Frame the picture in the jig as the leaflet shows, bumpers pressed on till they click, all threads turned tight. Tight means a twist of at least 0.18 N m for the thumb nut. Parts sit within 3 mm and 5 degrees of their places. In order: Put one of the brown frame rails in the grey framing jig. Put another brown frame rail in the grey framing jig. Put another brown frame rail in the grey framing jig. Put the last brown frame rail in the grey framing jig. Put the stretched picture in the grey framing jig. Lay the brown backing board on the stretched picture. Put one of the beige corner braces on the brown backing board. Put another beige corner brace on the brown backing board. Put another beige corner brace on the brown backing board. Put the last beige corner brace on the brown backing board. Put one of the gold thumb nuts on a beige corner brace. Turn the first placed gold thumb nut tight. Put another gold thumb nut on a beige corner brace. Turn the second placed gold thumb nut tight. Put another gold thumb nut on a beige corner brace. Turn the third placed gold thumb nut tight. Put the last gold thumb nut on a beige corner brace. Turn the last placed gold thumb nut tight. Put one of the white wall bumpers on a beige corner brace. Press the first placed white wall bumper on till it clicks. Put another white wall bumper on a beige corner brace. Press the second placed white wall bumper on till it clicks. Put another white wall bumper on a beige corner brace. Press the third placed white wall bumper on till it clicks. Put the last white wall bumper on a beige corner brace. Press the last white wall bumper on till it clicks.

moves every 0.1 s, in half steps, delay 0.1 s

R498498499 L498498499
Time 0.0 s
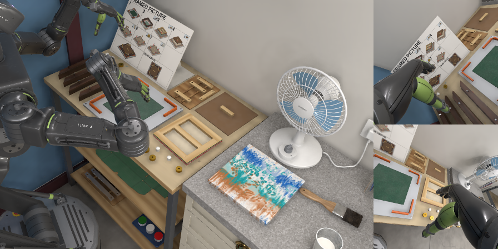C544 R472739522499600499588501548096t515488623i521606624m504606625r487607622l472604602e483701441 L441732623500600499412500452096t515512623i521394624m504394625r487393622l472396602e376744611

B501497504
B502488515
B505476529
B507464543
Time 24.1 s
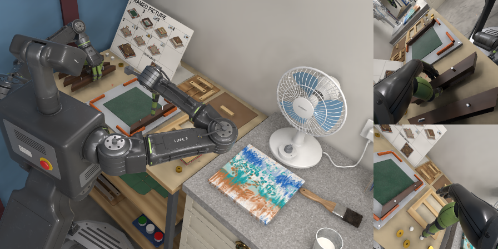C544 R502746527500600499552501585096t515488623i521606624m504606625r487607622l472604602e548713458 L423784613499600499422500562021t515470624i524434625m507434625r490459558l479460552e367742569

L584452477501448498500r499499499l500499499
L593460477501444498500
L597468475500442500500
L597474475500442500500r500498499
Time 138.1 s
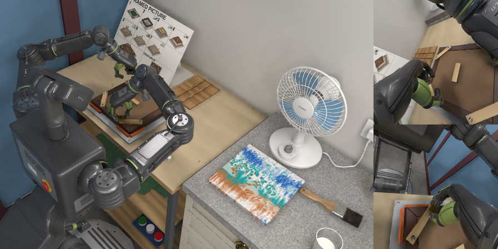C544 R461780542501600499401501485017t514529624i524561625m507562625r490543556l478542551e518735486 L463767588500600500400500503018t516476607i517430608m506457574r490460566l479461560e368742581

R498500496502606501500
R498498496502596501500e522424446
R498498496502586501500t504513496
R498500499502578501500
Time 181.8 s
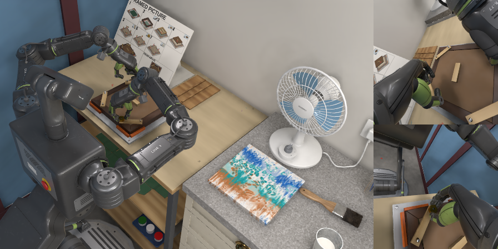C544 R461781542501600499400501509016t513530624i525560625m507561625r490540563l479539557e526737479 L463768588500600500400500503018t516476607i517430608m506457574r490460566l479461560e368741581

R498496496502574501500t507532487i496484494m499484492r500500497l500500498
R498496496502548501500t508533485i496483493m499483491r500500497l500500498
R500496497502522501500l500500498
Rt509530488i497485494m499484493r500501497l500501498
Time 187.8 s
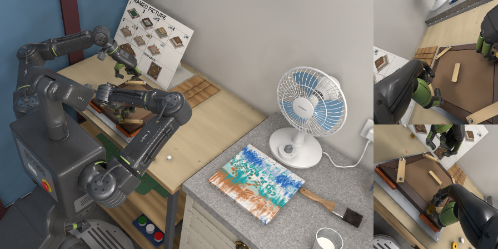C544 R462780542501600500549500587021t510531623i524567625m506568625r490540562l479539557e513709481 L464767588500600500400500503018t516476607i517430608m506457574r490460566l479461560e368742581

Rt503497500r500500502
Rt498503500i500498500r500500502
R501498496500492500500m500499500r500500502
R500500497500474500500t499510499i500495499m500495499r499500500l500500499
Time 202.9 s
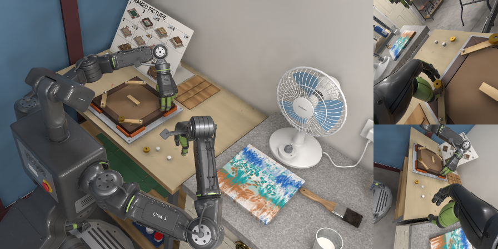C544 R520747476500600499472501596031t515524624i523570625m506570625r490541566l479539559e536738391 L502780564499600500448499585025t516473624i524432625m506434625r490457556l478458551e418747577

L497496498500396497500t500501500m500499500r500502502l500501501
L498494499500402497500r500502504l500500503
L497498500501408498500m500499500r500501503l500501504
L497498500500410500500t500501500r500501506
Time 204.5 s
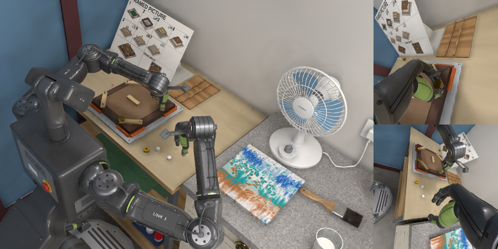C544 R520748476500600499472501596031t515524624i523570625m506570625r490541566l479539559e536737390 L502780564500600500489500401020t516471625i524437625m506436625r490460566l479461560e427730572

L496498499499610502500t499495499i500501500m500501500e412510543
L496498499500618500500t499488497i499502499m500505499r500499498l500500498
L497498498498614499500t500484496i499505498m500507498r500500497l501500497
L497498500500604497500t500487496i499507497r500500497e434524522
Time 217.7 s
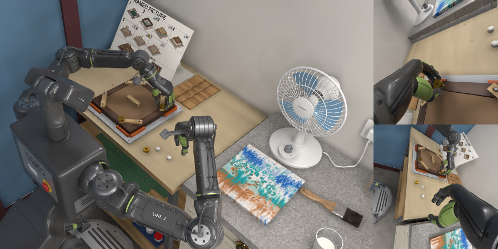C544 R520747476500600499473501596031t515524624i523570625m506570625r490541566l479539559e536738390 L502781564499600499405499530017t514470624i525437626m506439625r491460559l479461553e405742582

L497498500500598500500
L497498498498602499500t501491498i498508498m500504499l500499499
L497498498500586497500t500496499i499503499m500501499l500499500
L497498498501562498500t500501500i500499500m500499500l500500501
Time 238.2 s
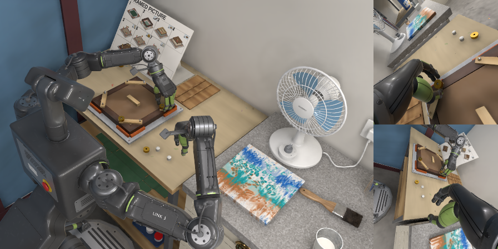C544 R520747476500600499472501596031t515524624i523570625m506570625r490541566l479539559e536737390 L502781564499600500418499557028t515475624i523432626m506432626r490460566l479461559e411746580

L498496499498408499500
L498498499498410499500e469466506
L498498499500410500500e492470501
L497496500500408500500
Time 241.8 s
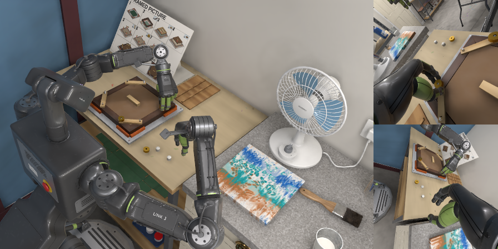C544 R520748476500600499472501596031t515524624i523570625m506570625r490541566l479539559e536738391 L502781564499600499465500593017t518470624i524437626m506440625r490457556l478458551e426745574

L496498499500462500500t500504500i500496500m500496500
L496498499500448500500t500504500i500496500m500496500e449496523
L497498500501430498500t499500500i499500500m501499500r500500502l501501502
L497498500501430498500t497495500i499507500r500501510l501502508
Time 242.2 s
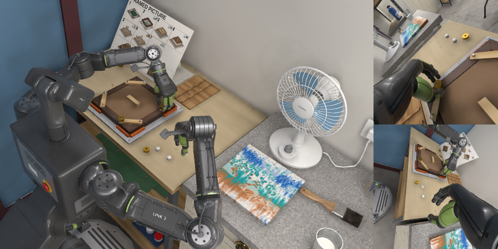C544 R520747476500600499472501596031t515524624i523570625m506570625r490541566l479539559e536738390 L502781564499600500430499571025t518474624i524433626m505436625r490459556l478459552e414745579

L497498500498444499500l501502508
L498496499498466499500t498495500i500507499
L500498500500486500500t501492498i499505498m500504498
L499498502500506500500t503479493i498511496m499511496r500500498l501499498
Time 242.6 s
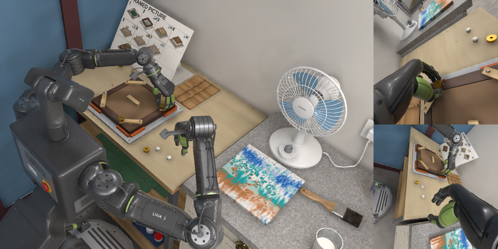C544 R520747476500600499473501596031t515524624i523570625m506570625r490541566l479539559e536738390 L502781564499600499413500550020t515472625i524438626m506436626r490459566l478461560e409744581

L497498500501522498500t505467486i497516493m499515493r500500497
L498498499501540498500t504466485i497518493m499515493r500500497l501500497
L498496499500556500500t503466485i497519493m500516493r500500497l500500498
L498496499500566500500t501467485r500500497l500500498
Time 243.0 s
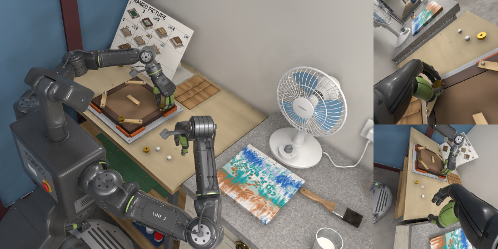C544 R520748476500600499472501596031t515524624i523570625m506570625r490541566l479539559e536738391 L502781564499600500429500571015t520469624i524438626m505440624r490459562l479461556e414746579

L498498499500568500500t498467485i497520492m500513494r500500497l500500498e563492476
L497498498500568500500t495467485i496521491r500499497l501499498
L494496498500568500500
L494496498500560500500i496522491m500510495r500499497l500499498
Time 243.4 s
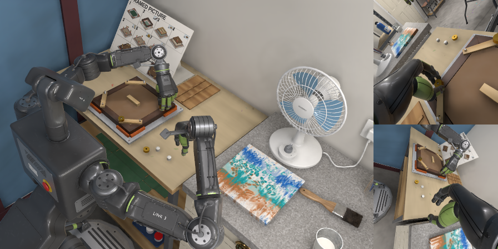C544 R520748476500600499472501596031t515524624i523570625m506570625r490541566l479539559e536738390 L503781564500600500466500594013t522468624i523437626m505442624r490459559l479460554e424745575

L494496498500546500500t493469486l500500498
L494496498502530501500
L494494498502514501500t491470486r500499499l500499498
hold
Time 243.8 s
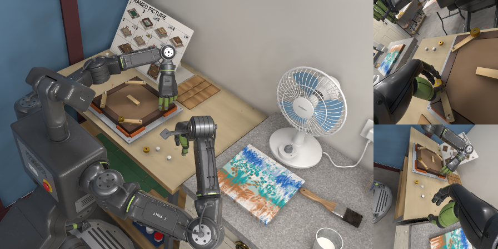C544 R520748476500600499472501596031t515524624i523570625m506570625r490541566l479539559e536738390 L503781564500600499494501600012t524467623i525437626m504443624r490458557l479459552e435743568

L494496498t489470486
Lt492471487i495521492r499499499
L494496498502494501500t495486495i498510497m501504498
L494494498500482500500t500501500i501500500m500499500r500501500
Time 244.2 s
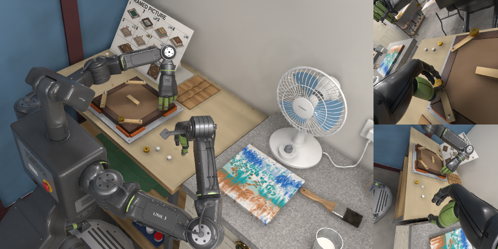C544 R520748476500600499472501596031t515524624i523570625m506570625r490541566l479539559e536738390 L503781564499600500494500600012t524467623i524437626m504443624r490457556l478458551e435743568

L494494498500482500500t500502500i501498500m500498500r501501501
Lt500503500i500496500m500495500
Lt497507500i499492499m500490500r500501502l500501501
Lt493507500i499494499m501489500r500503503l501502505
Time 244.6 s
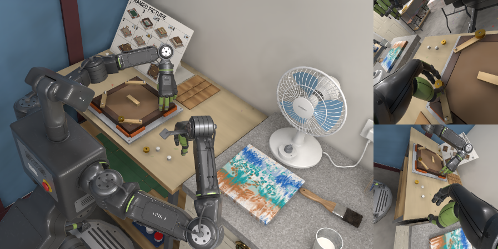C544 R520747476500600499472501596031t515524624i523570625m506570625r490541566l479539559e536738390 L502780564499600499486500599020t524471624i525434626m504439624r491458557l478458551e432744570

Lt492505501i499497500m502491501r500501506l500501504
Lt495501500m502497501l500501503
Lt497499500r500500503l501502503
Lr499500502l501502503
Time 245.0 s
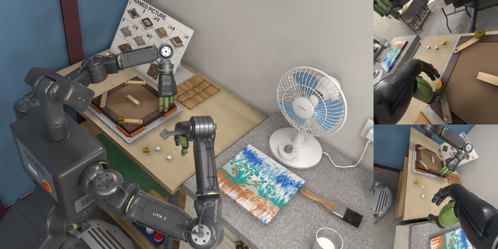C544 R520747476500600499472501596031t515524624i523570625m506570625r490541566l479539559e536738390 L502780564499600500485500599033t516477624i524430626m506429625r491460562l478460555e432744570

L497496500m500501500r499500502
L497484498500498500500r500500502
L495470491500496500500r500500502l500500501
L491460473500488500500e479482514
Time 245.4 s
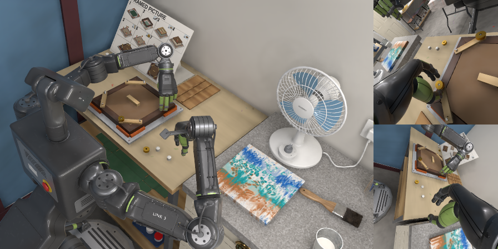C544 R520748476500600499472501596031t515524624i523570625m506570625r490541566l479539559e536738390 L502777563499600500484500599031t515476624i524430626m506430625r490460565l479462558e432743570

L486458450500480500500l500499501
L479464427500470500500l500499501
L474478408500462500500
L471496395498458499500e440502527
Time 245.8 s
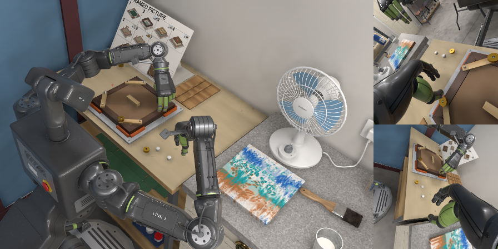C544 R520747476500600499472501596031t515524624i523570625m506570625r490541566l479539559e536738390 L498770549499600501464499593031t515476624i524430626m506430625r490460566l479461559e421741576

L470510390498456499500
L471526392498456499500
L474538398498458499500
L475544409498464499500
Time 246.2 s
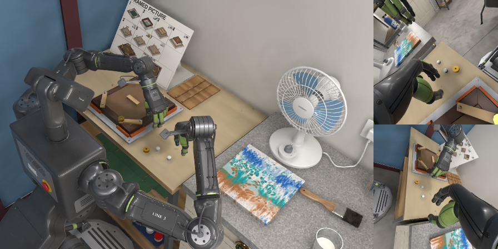C544 R520747476500600499472501596031t515524624i523570625m506570625r490541566l479539559e536738390 L492776526499600500436499577031t515476624i524430626m506430625r490460566l479461559e413741579

L478540421498470499500
L484530444498478499500e503494500
L489518466498486499500e504490498
L494508485498492499500
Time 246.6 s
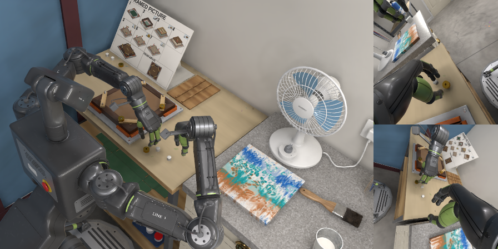C544 R520748476500600499472501596031t515524624i523570625m506570625r490541566l479539559e536738390 L489783513500600500424500565031t515476624i524430626m506430625r490460566l479461559e414740579

hold
L497498500500500500500
hold
L498500499
L497508500
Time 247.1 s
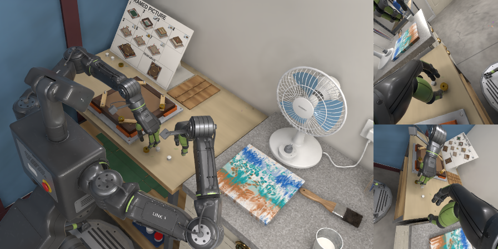C544 R520747476500600499472501596031t515524624i523570625m506570625r490541566l479539559e536738391 L489783512500600500423500564031t515476624i524430626m506430625r490460566l479461559e414740579

L499520502
L499530502
L497534500
L497528500
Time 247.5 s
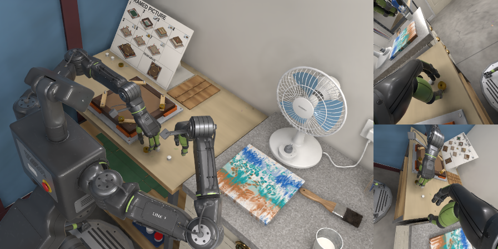C544 R520747476500600499472501596031t515524624i523570625m506570625r490541566l479539559e536738391 L489789512500600500423500564031t515476624i524430626m506430625r490460566l479461559e414743579

L497518500t500496500i500507499m500505500
L497512500
Lt500496500i500506500m500505500
L497500500t500497500i500504500m500505500
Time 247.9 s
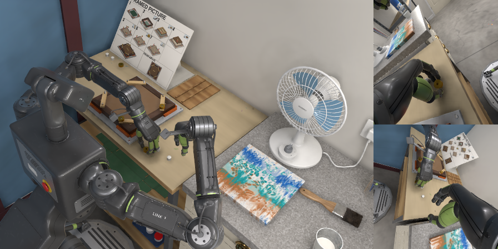C544 R520747476500600499472501596031t515524624i523570625m506570625r490541566l479539559e536738391 L489792512500600499423500564023t515473624i524436625m506435625r490460566l479461559e414745579

Lt500497500i500505500m500505500
Lt500501500i500501500m500501500
Lt500495499i499502499m500501499r500500499
Lt501489497i499504498m500503498r500500497l501500497
Lt501486496i499506498m500505497
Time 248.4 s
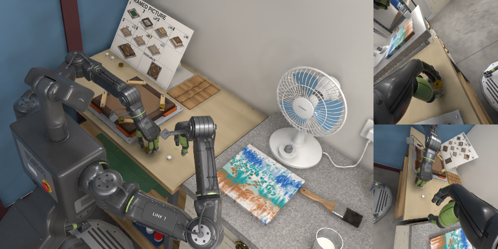C544 R520747476500600499472501596031t515524624i523570625m506570625r490541566l479539559e536738391 L489792512500600500423500564020t515472624i524438625m506437625r490460565l479461559e414745579

Lt501488497r500500497
Lm500506498r500500497l501500497
L498496499i499506498
L498488499r500500497
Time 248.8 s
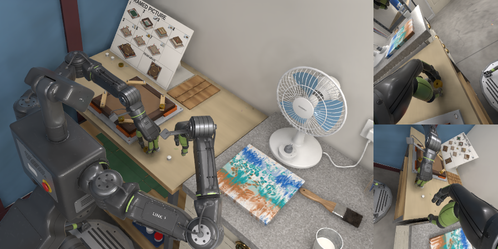C544 R520747476500600499472501596031t515524624i523570625m506570625r490541566l479539559e536738391 L489793513500600500423500564018t515471624i524438625m507437625r490460562l479461556e414745579

L496476502500498500500m499506498r500499497l500500498
L491460508500492500500
L484446520500482500500
L473434534500468500500t501488497r500499498l500499499
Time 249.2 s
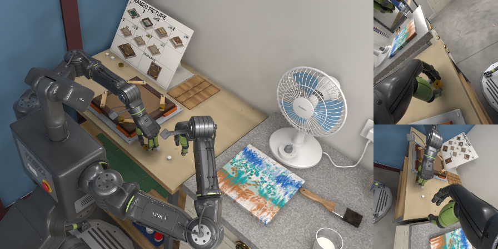C544 R520748476500600499472501596031t515524624i523570625m506570625r490541566l479539559e536738391 L488787514500600500421500561018t515471624i524439625m506438625r490460558l479461553e411741580

L461432549500456500500e439446510
L456438559500448500500e431450507
L452446564502442501500r499499499l500499499
L452458564499440502500
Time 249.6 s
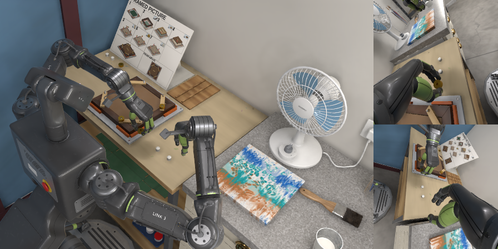C544 R520747476500600499472501596031t515524624i523570625m506570625r490541566l479539559e536738390 L480773525500600500405500530018t515471624i524439625m506438625r490459557l479460552e396731582

L452468564500440500500
L451478565502440501500
L451486565502440501500
L451494565500440500500
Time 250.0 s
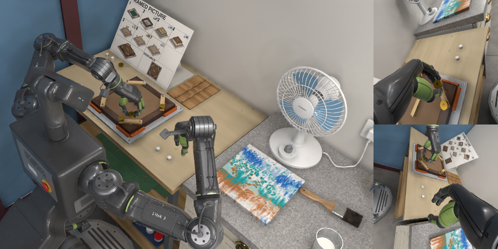C544 R520747476500600499472501596031t515524624i523570625m506570625r490541566l479539559e536738390 L470767539500600500401500485018t515471624i524439625m506438625r490458556l478459551e382728582

L451498565500440500500
L453500565500442503500e459492493
L453502565500440503500
L451504565502440501500
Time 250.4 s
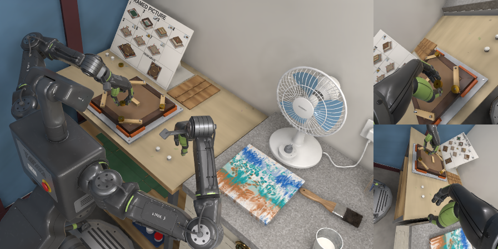C544 R520747476500600499472501596031t515524624i523570625m506570625r490541566l479539559e536738390 L460767554500600499417499444018t515471624i524439625m506438625r490458556l478459551e373728580

L451508565502440501500
L452508567502440501500
L453510565499440502500
L453514565499440502500
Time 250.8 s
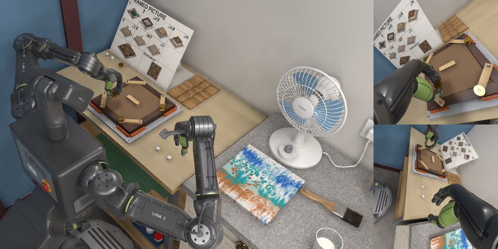C544 R520747476500600499472501596031t515524624i523570625m506570625r490541566l479539559e536738390 L450769568500600499451500413018t515471624i524439625m506438625r490458556l478459551e367730579

L454518561502442501500
L462522551502452501500e488508498
L470524540502462501500e491502498
L480520525502476501500e496502499
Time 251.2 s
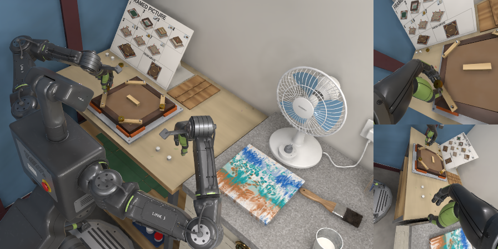C544 R520747476500600499472501596031t515524624i523570625m506570625r490541566l479539559e536738390 L442772579501600499485499401018t515471624i524439625m506438625r490458556l478459551e364732579

L490516513502488501500e499508502
L496508505499496502500
hold
hold
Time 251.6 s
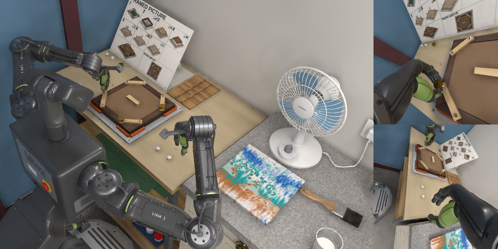C544 R520747476500600499472501596031t515524624i523570625m506570625r490541566l479539559e536738390 L439776583500600499497499400018t515471624i524439625m506438625r490458556l478459551e364733579

hold
hold
L501504498
L501508498503502500500
L501508498
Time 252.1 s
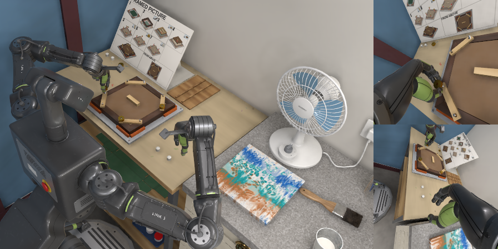C544 R520747476500600499472501596031t515524624i523570625m506570625r490541566l479539559e536738390 L439777583500600499496499400018t515471624i524439625m506438625r490458556l478459551e364733579

L498506499
L498504499
L500504500
L500504500
